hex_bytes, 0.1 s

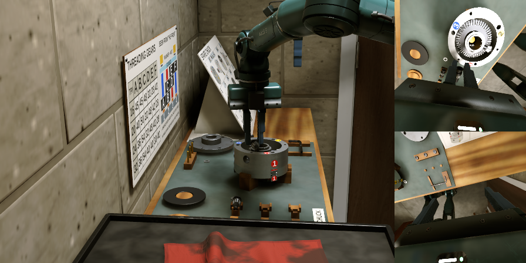R 276 261 1512, 1 100 0, 17 0 99, 110. L 116 371 1137, 0 100 -1, 100 0 4, 17. Base. Camera 505, -1 30 96, 100 3 0

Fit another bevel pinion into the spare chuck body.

8008008008008008000009507E87FE803811746E66800800800
